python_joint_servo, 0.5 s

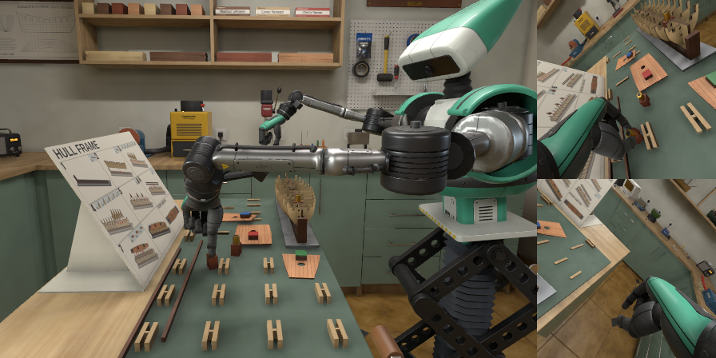R joints 85 77 -61 87 91 -70 -8, 547 -439 173, 0 0 -100, 96 29 0, 4, tips 15 33 124, 16 61 125, 6 44 74, -10 40 66, -21 39 60. L joints 90 46 -84 57 119 -73 -70, 612 277 54, 1 0 -100, -27 96 0, 3, tips 15 -33 124, 17 -58 125, 6 -44 71, -10 -40 63, -21 -40 57. Torso joints 245. Base. Camera 442 970 335, 8 -98 -19, -100 -8 1
right.servo_j([1.476, 1.352, -1.068, 1.522, 1.596, -1.221, -0.148])
right.gripper.move(0.004)
right.move_thumb(0.015, 0.033, 0.124)
right.move_index(0.016, 0.061, 0.125)
right.move_middle(0.006, 0.044, 0.074)
right.move_ring(-0.010, 0.040, 0.066)
right.move_little(-0.021, 0.039, 0.060)
left.servo_j([1.575, 0.806, -1.458, 0.992, 2.082, -1.275, -1.218])
left.gripper.move(0.003)
left.move_thumb(0.015, -0.033, 0.124)
left.move_index(0.017, -0.058, 0.125)
left.move_middle(0.006, -0.044, 0.071)
left.move_ring(-0.010, -0.040, 0.063)
left.move_little(-0.021, -0.040, 0.057)
torso.move(0.245)
base.move(0.000, 0.000, 0.000)

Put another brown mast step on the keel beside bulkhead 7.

right.servo_j([1.477, 1.352, -1.067, 1.521, 1.597, -1.223, -0.149])
right.move_ring(-0.010, 0.040, 0.065)
left.servo_j([1.689, 0.916, -1.521, 1.340, 2.001, -1.132, -0.806])
left.gripper.move(0.000)
left.move_thumb(0.016, -0.043, 0.121)
left.move_index(0.018, -0.048, 0.122)
left.move_middle(0.006, -0.044, 0.066)
left.move_ring(-0.010, -0.040, 0.059)
left.move_little(-0.021, -0.040, 0.053)
